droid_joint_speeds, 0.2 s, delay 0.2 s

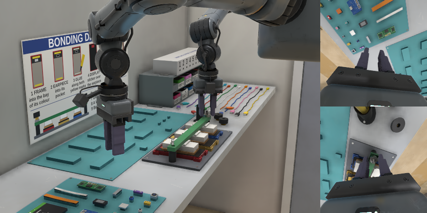R joints 89 37 -115 130 -71 -16 59, 308 -160 64, 0 0 -100, -85 -52 0, 30. L joints 112 72 -129 122 -71 -4 12, 360 380 113, 0 0 -100, 82 -57 0, 30. Torso joints 590. Base. Camera -133 1186 476, 40 -87 -27, -91 -42 0

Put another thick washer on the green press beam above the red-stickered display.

[0.24, 0.55, -0.11, 0.38, -0.03, 0.05, -0.19, 0.64, -0.04, -0.02, -0.02, -0.02, 0.05, -0.03, -0.01, 0.69, 0.019, 0.000, 0.000, 0.00]
